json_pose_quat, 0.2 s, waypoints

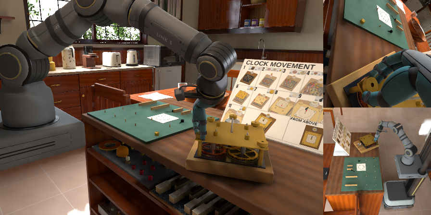R 371 -361 98, 3 -8 -100, 64 77 -4, 24, tips 13 20 104, 20 58 105, 6 56 105. Base. Camera -99 -719 323, 65 71 -26, 74 -67 1
{"arm": {"position": [0.371, -0.361, 0.098], "rotation": [0.027, 0.339, 0.940, -0.032], "gripper": 0.024, "thumb": [0.013, 0.020, 0.104], "index": [0.020, 0.058, 0.105], "middle": [0.006, 0.056, 0.105]}, "base": [0.000, 0.000, 0.000]}

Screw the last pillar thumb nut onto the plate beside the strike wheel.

{"arm": {"position": [0.372, -0.360, 0.098], "rotation": [0.024, 0.412, 0.910, -0.034], "gripper": 0.022, "thumb": [0.013, 0.019, 0.104], "index": [0.020, 0.055, 0.105], "middle": [0.006, 0.051, 0.105]}}
